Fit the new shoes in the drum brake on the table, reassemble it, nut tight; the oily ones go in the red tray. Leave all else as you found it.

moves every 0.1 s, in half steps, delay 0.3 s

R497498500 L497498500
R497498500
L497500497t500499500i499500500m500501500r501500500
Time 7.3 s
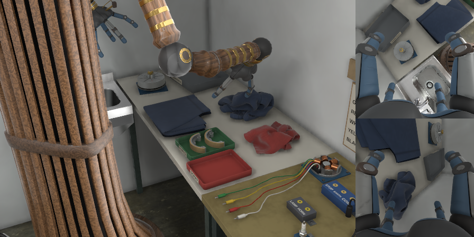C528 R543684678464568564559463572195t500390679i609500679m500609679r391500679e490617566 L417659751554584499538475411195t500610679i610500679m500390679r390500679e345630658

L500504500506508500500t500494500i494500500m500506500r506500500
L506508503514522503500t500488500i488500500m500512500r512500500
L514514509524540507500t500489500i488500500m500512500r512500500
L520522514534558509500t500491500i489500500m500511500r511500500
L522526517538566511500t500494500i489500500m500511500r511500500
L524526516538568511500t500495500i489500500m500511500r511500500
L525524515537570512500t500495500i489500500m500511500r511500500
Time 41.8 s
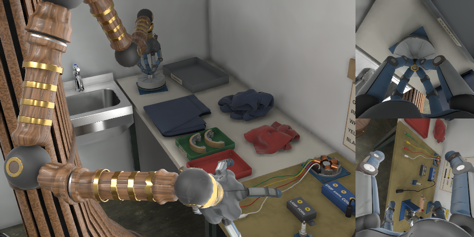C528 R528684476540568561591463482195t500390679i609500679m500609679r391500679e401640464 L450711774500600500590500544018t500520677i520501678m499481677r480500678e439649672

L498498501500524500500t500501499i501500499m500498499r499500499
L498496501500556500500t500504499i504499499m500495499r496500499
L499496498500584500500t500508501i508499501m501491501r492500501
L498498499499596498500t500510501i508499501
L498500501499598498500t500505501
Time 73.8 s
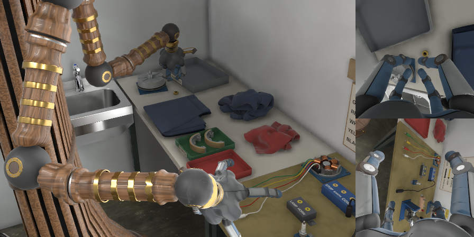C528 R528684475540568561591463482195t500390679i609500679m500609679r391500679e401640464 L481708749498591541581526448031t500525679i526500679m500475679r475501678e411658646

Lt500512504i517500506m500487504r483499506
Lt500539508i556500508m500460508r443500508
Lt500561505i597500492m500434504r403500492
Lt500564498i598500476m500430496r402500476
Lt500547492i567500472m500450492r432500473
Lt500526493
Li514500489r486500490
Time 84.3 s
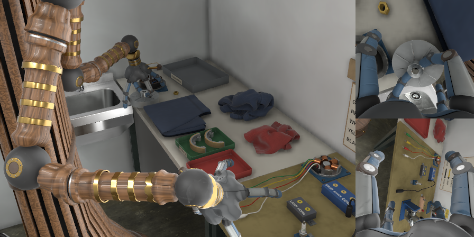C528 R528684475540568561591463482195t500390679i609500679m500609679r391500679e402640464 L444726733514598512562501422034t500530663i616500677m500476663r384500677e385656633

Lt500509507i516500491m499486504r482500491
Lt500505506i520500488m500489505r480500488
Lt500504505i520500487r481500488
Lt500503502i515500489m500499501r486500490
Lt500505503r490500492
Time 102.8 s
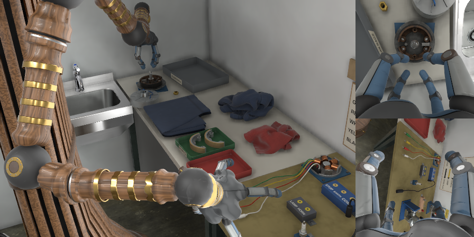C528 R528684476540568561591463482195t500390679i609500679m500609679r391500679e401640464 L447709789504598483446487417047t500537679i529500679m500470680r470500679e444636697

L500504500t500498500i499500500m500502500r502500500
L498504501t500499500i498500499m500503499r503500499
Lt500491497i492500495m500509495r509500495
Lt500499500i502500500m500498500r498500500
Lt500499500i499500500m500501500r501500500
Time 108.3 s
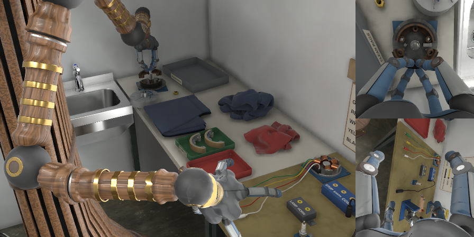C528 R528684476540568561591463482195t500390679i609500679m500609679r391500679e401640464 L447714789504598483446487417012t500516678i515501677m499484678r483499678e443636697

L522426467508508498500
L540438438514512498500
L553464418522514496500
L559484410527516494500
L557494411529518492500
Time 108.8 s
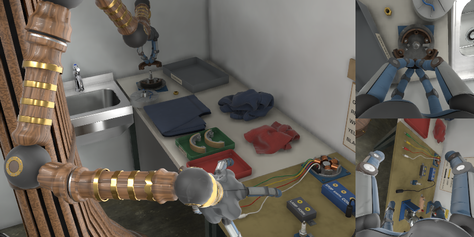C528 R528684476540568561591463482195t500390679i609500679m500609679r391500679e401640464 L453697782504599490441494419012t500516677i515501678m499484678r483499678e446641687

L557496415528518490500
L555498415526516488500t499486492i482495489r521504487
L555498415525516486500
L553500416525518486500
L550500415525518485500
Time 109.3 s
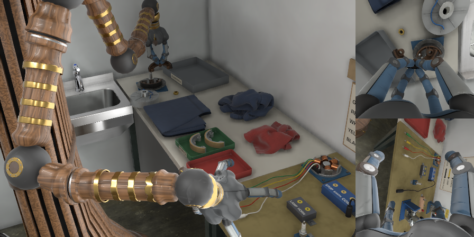C528 R528684475540568561591463482195t500390679i609500679m500609679r391500679e401640464 L469694759511598516430519431012t500516677i515501678m499484678r483499678e426656655

L552500412520518484500e389500453
L552500408516518485500e407496460
L554500405511518487500t499487492i483494490m502522486r521505487
L554500405504520491500
L552498406498522494500
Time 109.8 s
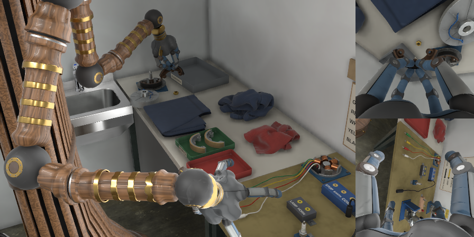C528 R528684475540568561591463482195t500390679i609500679m500609679r391500679e401640464 L485693736527590534424542450012t500516677i515501678m499484678r483499678e395658641

L548498407495522497500
L547500405494520500500t499487492
L546500406493520498500t499487492
L543498404493520498500t499487492i483493490
L543500402496522499500t499487492
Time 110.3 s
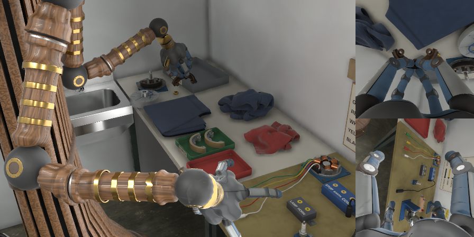C528 R529684475540568561591463482195t500390679i609500679m500609679r391500679e402640464 L500693710536589529418545465012t500516677i515501678m499484678r483499678e387657639

L541500403496522499500t499487492m503522486r522506486
L539500403495520497500t498487492
L537500404495520497500t498487492
L536500402495520497500t498487492
L534500403493520498500t498487492
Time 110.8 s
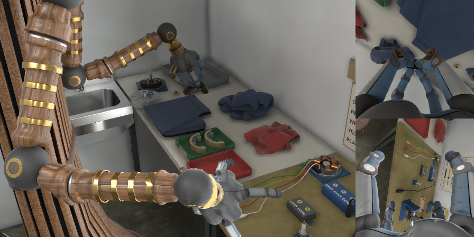C528 R529684475540568561591463482195t500390679i609500679m500609679r391500679e401640464 L512693682542589518413545480012t500516677i515501678m499484678r483500678e387657639

L532500401494520500500t498487492
L531500399494520502500t498487492
L531502399494520508500t498487492
L531502399492522515500t498487492
L529500400492522521500t498487492i483492490
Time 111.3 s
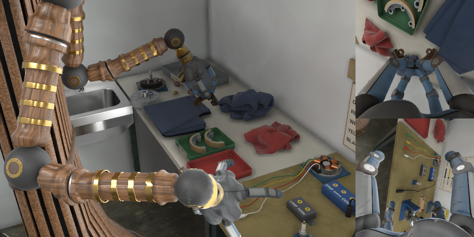C528 R528684475540568561591463482195t500390679i609500679m500609679r391500679e401640464 L521693656544589507411545493012t500516677i515501678m499484678r483500678e391657640

L529498400495520526500t498487492
L526500397496520530500t498487492
L526500397496520530500t498487492
L524502397499520532500t498487492i484492490m504523485
L522508398501520531500t498487492
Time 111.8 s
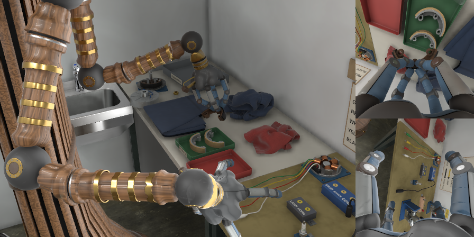C528 R529684475540568561591463482195t500390679i609500679m500609679r391500679e401640464 L529694627527596495404527509012t500516677i515500678m499484678r483500678e414658639

L521518398501518531500t498487492
L520534405500518529500t498487492
L518556418500516529500t498487492r522507486
L513576436501512525500t498487492i484492491
L508590456500508515500t498487492
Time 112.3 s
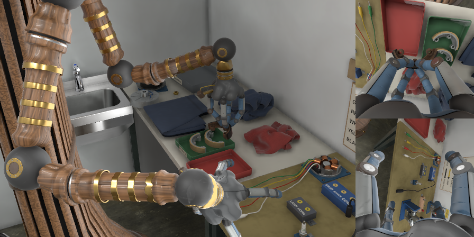C528 R529684475540568561591463482195t500390679i609500679m500609679r391500679e401640464 L535698598496600494404498527012t500516677i515500678m499484678r483500678e443652631

L502590477499504504500t498487492
L498576492t498487492
L498556501497500497500t498487492
L499534502t497487492
L499518502t497487492
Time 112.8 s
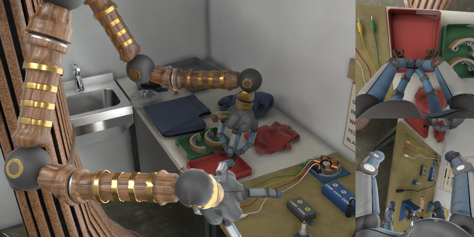C528 R529684475540568561591463482195t500390679i609500679m500609679r391500679e401640464 L538720585479598497408481535012t500516677i515500678m499484678r483500678e455647626

Lt497487492
Lt497491495i490492494m505517490r517507490
Lt498491495m505516490r516507490
Lt498491495
Lt499495497i494496497m503509495r509504495
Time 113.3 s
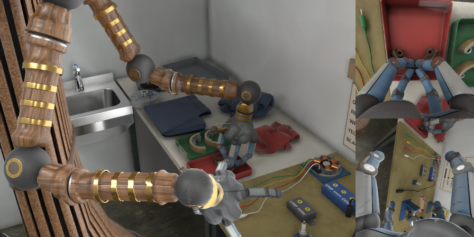C528 R528684475540568561591463482195t500390679i609500679m500609679r391500679e401640464 L538727584480598496408483535012t500516677i515501678m499484678r483500678e455647626

Lt500499500i499500500m500501500r501500500
Lt500501500i501500500m500499500r499500500
Lt500501500i502499500m500499500r499500500
Lt500502499i502499499m500498499r498500499
Lt500503500i503499500m500497500r498501500
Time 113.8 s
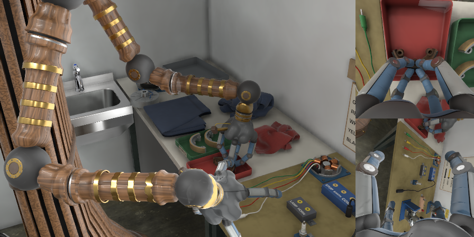C528 R529684475540568561591463482195t500390679i609500679m500609679r391500679e401640464 L538727584480598496408483535014t500517678i516502678m499483678r482500678e455647626

Lt500504500i504498501m500496500r496501500
Lt500503500i504498501r497501500
Lt500501500r499500500
Li501500500
Lt500499500
Lt500499500i501500500m501499500
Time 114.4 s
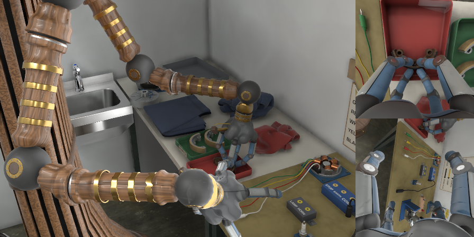C528 R529684475540568561591463482195t500390679i609500679m500609679r391500679e401640464 L538727584480598496408483535023t500521678i521500678m498478678r478500678e455647626

L499496502t500501500i502500500r499500500
Lt500502501
Li502500501m501499501r498500501
Lt500502501
L498494501
L498484501
L496472509502496499500
L494460529503488497500
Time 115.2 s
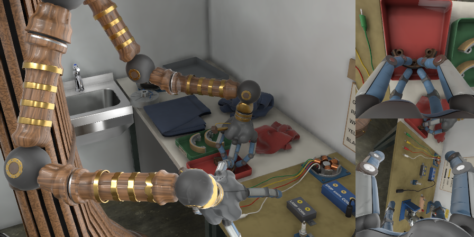C528 R529684475540568561591463482195t500390679i609500679m500609679r391500679e401640464 L538726584480598496408483535027t500524679i524500679m500477679r476500679e455647626

L489462555502478491500t500503500i503500500m500497500r497500500
L483478586503466482500
L479492606503458474500t500502500r498500500
L476496611502454470500
L476496611500452471500
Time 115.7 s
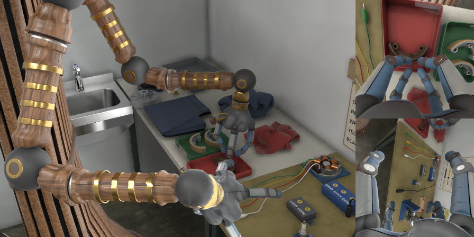C528 R529684475540568561591463482195t500390679i609500679m500609679r391500679e401640464 L536719596489599495402490519031t500526679i525500679m500475679r475500679e445652631

L476496611500452471500
L473496610499454469500
L469496609497454470500
L465496610496452470500
L465496608495454468500
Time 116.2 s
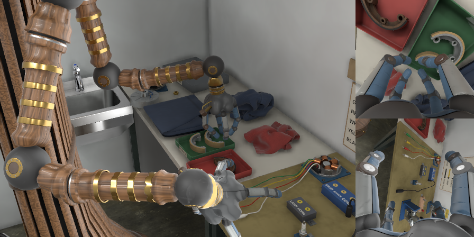C528 R529684475540568561591463482195t500390679i609500679m500609679r391500679e401640464 L531717629522598497406520471033t500526679i527500679m500474679r474500679e415658639

L462496607496454472500
L461496603496454478500e424490503
L461496603496454485500
L459494602493454492500
L457494602493454498500
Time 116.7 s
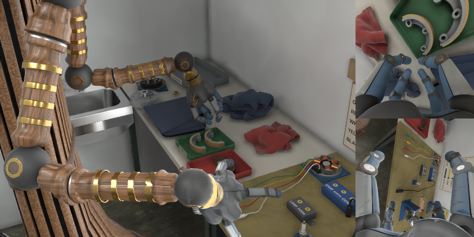C528 R528684475540568561591463482195t500390679i609500679m500609679r391500679e401640464 L522716658544590507435537433033t500526679i527500679m500474679r474500679e389657640

L454496601493454498500
L452496599493454498500
L447494599493454498500
L447494597493456498500
L444494595493456496500
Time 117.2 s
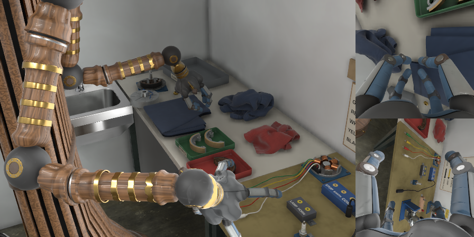C528 R529684475540568561591463482195t500390679i609500679m500609679r391500679e401640464 L511714683542589518468533411033t500526679i527500679m500474679r474500679e383656637

L444494593494454495500
L439496593494454495500
L439496591494454495500
L437494591495454497500
L434494590492456500500
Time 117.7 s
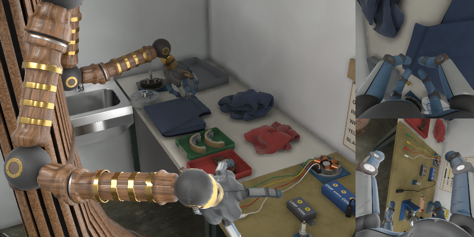C528 R529684475540568561591463482195t500390679i609500679m500609679r391500679e401640464 L496713710535589528510526404033t500526679i527500679m500474679r474500679e383656634

L434494588489454505500
L433494586486454510500
L431494586483454513500
L429494585481454514500
L428494583481454514500
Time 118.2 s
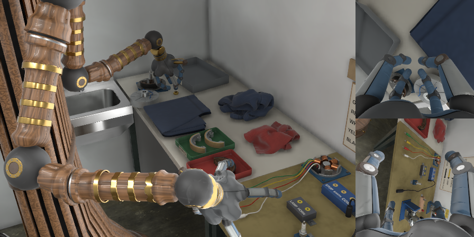C528 R528684475540568561591463482195t500390679i609500679m500609679r391500679e401640464 L475711737517594531553517417033t500526679i527500679m500474679r474500679e393658636

L430494576483456513500
L440496565486462510500
L454496551490472507500
L470496532497482503500
L482498516500490500500
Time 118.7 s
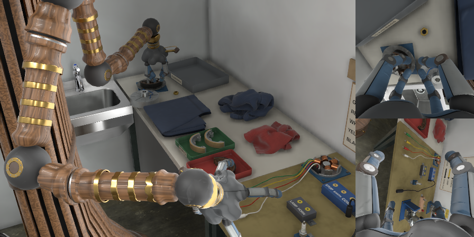C528 R529684476540568561591463482195t500390679i609500679m500609679r391500679e401640464 L457710756498598518580512442033t500526679i527500679m500474679r474500679e413658650

L492498507
hold
L500500500
hold
hold
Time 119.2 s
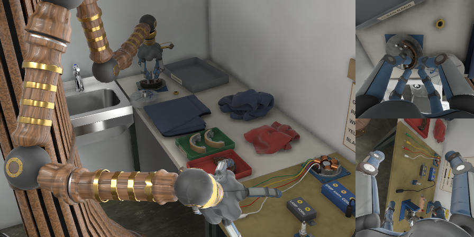C528 R528684475540568561591463482195t500390679i609500679m500609679r391500679e401640464 L453710760497599517584512447033t500526679i527500679m500474679r474500679e417657653

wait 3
L498500501
hold
hold
L498500501
L498502501
L498508501
L498514501
L497528503
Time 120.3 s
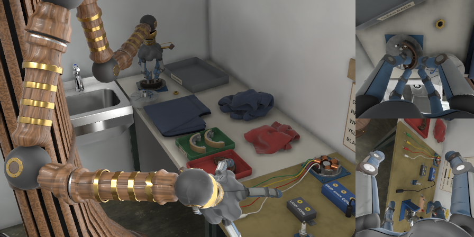C528 R528684476540568561591463482195t500390679i609500679m500609679r391500679e401640464 L454711760497599517584512447033t500526679i527500679m500474679r474500679e417657653

L497540503
L496542501
L498536501
L498526501
L500516500
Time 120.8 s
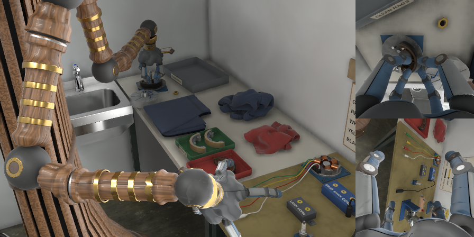C528 R528684476540568561591463482195t500390679i609500679m500609679r391500679e401640464 L453720760496599516584512447033t500526679i527500679m500474679r474500679e417657653

L498506501
L498502501
Lt500497500i497500500m500503500r503500500
Lt500491500i491500500m500509500r509500500
Lt500488500i488500500m500512500r512500500
Lt500496498i493500497m500507497r507500497
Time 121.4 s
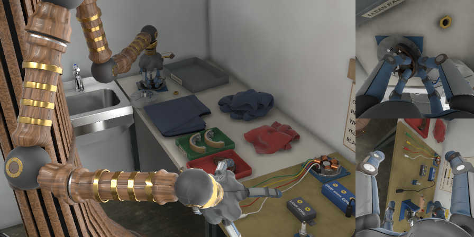C528 R528684475540568561591463482195t500390679i609500679m500609679r391500679e401640464 L453723760497599517584512447033t500526679i526500679m500474679r474500679e416657652

Lt500492494i487500492m500514492r513500492
L498504501500500500500t500487490i480500486m499519487r520500486
L498500501t500486491i479501487m499519488r521500487
L498492501t500487493i481501489m499517490
L498484499
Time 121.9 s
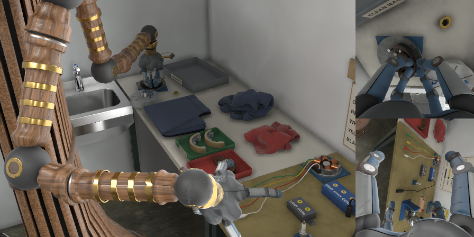C528 R529684476540568561591463482195t500390679i609500679m500609679r391500679e401640464 L453723760497598517584512447014t500518677i517500677m501484677r483500677e416658652

L498470499m498518490r518498489
L500462500m498518489
L500466500i480502488
L498476501
Li481503489r517496490
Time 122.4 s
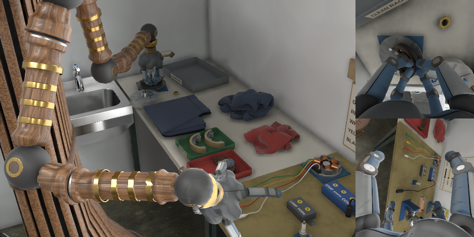C528 R528684476540568561591463482195t500390679i609500679m500609679r391500679e401640464 L453719760497598517584512447013t500516677i517499677m501484677r485502677e416657652

L498496501
hold
Li481504488r517495490
hold
hold
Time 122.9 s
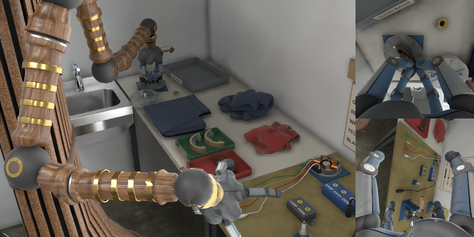C528 R528684476540568561591463482195t500390679i609500679m500609679r391500679e401640464 L453715760497598517584512447013t500516677i517499677m501484677r485502677e417657653

L500498500
L506498492500502500500
L516498483502506499500i480505488m497518489r517494490
L532496466507510494500
L546496451511512488500
L559496437516516485500
L567494429519520480500i480506488r517493490
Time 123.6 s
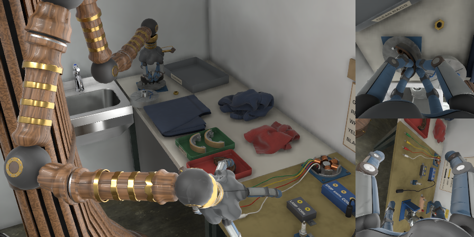C528 R529684476540568561591463482195t500390679i609500679m500609679r391500679e401640464 L458714756499598519582512443013t500516677i517499677m501484677r485502677e414658650

L572494425519522478500
L572496425516522477500
L570496424513522480500
L567496422508522483500
L565496421503522489500t501488493i480507488r516492490
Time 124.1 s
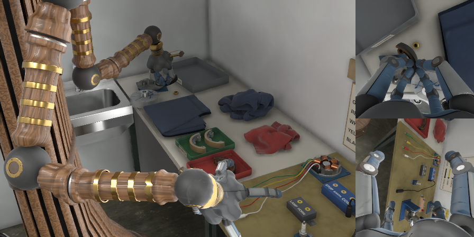C528 R528684475540568561591463482195t500390679i609500679m500609679r391500679e401640464 L477713737520592533572509431013t500516677i517500677m501484677r485502677e394658637

L562496420500522492500
L559496416496522495500e487498504
L555498415498520499500
L554498412498522499500t501488493i480508487
L549496411496522499500
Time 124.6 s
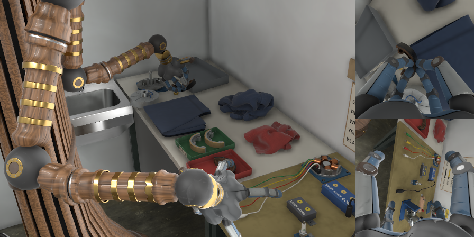C528 R529684475540568561591463482195t500390679i609500679m500609679r391500679e402640464 L495712717534589531559505419013t500516677i517500677m501484677r485502677e387656634

L547496409496522499500
L542498409496522499500
L537498404495522497500t501488493i480509487m496518489r516491490
L532498403497522497500
L528500402498524499500
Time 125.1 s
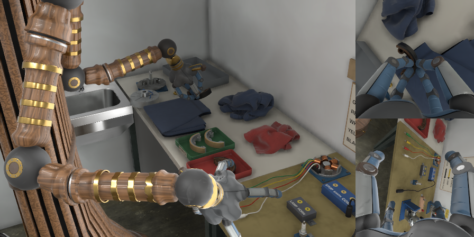C528 R529684475540568561591463482195t500390679i609500679m500609679r391500679e401640464 L509711691540589521541503409013t500516677i517500677m501484677r485502677e386656634

L525500401496524499500
L521498400496522499500
L517498399496522499500
L512500399496522499500
L508502398498522499500t501488493m495518489r516490490
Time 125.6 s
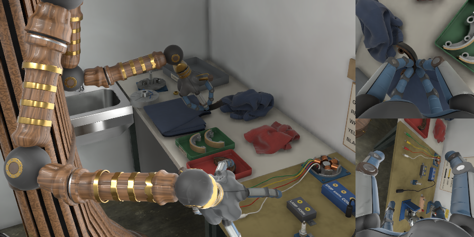C528 R528684475540568561591463482195t500390679i609500679m500609679r391500679e401640464 L519711661544589509519500402013t500517677i517500677m501484677r485501677e386656635

L502502399498522499500
L498500399496522499500
L495500397496520501500
L493502396499520502500t501488493i480510486r516489490
L489502397502520508500
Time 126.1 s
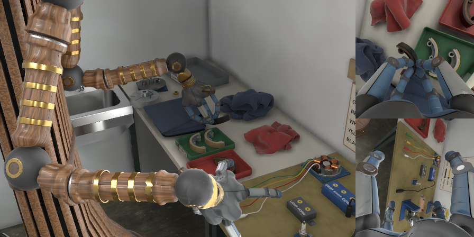C528 R528684475540568561591463482195t500390679i609500679m500609679r391500679e401640464 L521712631545589497498498400013t500516677i517500677m501484677r485501677e385656635

L487502398506520513500
L483502397511518518500
L481502397517516522500
L480500395521516523500
L481504397523516521500t501488493i479511487m494518489
